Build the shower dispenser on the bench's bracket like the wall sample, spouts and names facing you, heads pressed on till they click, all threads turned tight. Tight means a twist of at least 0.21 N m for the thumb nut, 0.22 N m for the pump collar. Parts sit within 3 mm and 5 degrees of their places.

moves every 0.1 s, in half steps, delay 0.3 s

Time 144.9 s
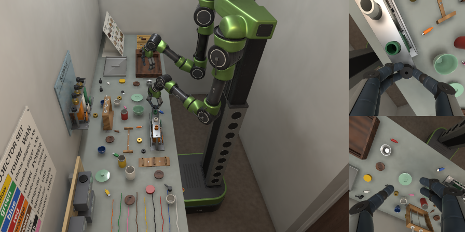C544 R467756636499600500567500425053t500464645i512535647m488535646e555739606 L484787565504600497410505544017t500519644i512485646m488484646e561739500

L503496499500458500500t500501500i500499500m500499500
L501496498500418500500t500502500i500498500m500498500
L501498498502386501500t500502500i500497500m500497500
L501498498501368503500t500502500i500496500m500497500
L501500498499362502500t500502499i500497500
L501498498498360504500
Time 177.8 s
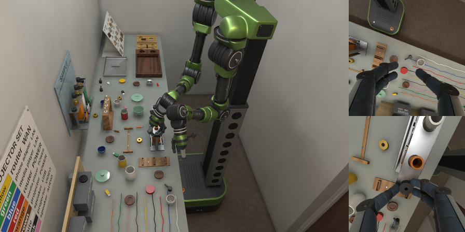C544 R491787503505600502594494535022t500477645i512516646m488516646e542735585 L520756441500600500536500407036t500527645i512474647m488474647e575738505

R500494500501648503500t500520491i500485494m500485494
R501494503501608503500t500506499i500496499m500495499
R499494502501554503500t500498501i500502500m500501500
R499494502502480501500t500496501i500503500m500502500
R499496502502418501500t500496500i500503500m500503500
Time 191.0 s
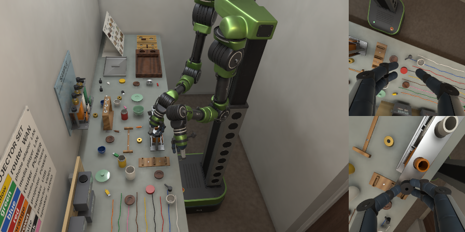C544 R491787503505600502589495546017t500480643i512514645m488514645e542736587 L520756441500600500536500407036t500527645i512474647m488474647e575738505

R501498503501662503500
R501498503503656504500t500521491i500485494m500483493
R501496503504614502500t500507497i500495498m500494498
R500496504504558502500t500499500i500501500m500501500
R500496504502480501500t500498500i500502500m500502500
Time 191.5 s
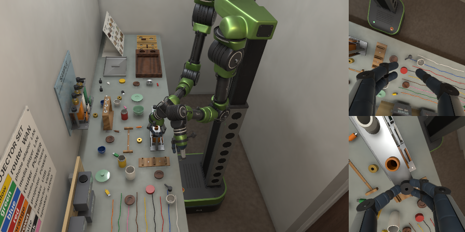C544 R491787503505600497588494453017t500480643i512514645m488514645e538732574 L520756441500600500536500407036t500527645i512474647m488474647e575738505

R500498504502416501500t500498500
R501498503500372500500
R500498504502352501500
R501498503501344503500
R499498502499340502500
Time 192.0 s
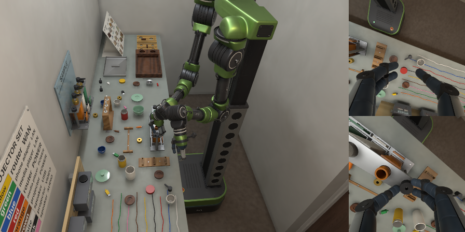C544 R491787502504600497583495445023t500477643i512517645m488517645e538732575 L520756441500600500536500407036t500527645i512474647m488474647e575738505

R500498500498340504500
R500496500496348503500t500496502i500499501m500499501
R500496500495390504500t500507499i500495499m500494499
R500496500496444503500t500520493i500485495m500485494
R501498503497522501500t500530486i500478490m500477490
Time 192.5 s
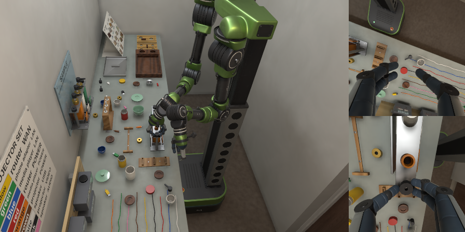C544 R491787503505600504584494554024t500476644i512517645m488517646e542736587 L520756441500600500536500407036t500527645i512474647m488474647e575738505

R501498503498584499500i500478490m500478490
R503498504497628501500t500527487i500477490m500477489
R503498504499650502500i500478490
R501498503498658504500
R501498503501662503500m500478490
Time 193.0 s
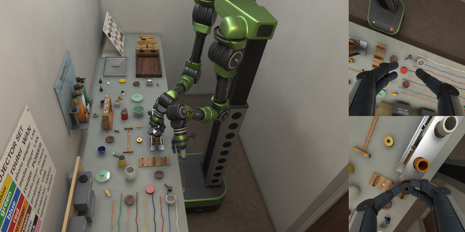C544 R491787503505600503584494554017t500480643i512514645m488514645e542736587 L520756441500600500536500407036t500527645i512474647m488474647e575738505

R501498503501662503500
R501496503503654504500t500521491i500483493m500483493
R500496504503612504500t500507498i500494498m500494498
R500496504504556502500t500499500i500501500m500501500
R500498504502478501500t500498500i500502500m500502500
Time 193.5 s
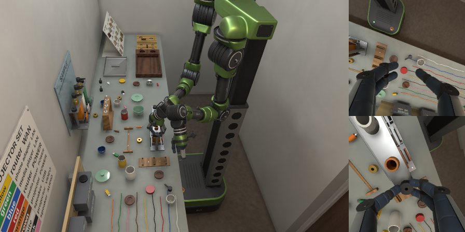C544 R491787502505600497588494452017t500480643i512514645m488514645e538732574 L520756441500600500536500407036t500527645i512474647m488474647e575738505

R500498504500414500500t500498500i500502500m500502500
R500498504500372500500
R500498504500352500500t500499500
R501498503501342503500m500500499
R500498500499340502500t500501499
